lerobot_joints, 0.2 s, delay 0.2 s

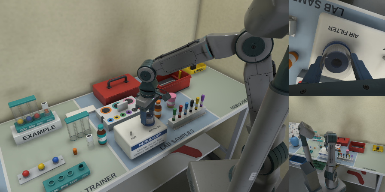R joints -32 18 33 107 -11 59 15, 291 388 120, 0 0 -100, -81 58 0, 52. Torso joints 411. Camera -427 446 736, 82 -5 -57, -5 -100 1
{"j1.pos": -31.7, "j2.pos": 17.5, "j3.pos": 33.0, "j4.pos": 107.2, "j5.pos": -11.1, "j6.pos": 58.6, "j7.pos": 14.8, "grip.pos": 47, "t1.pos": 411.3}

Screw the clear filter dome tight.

{"j1.pos": -38.9, "j2.pos": 15.6, "j3.pos": 23.4, "j4.pos": 108.0, "j5.pos": -7.3, "j6.pos": 57.4, "j7.pos": 63.7, "grip.pos": 37, "t1.pos": 411.4}
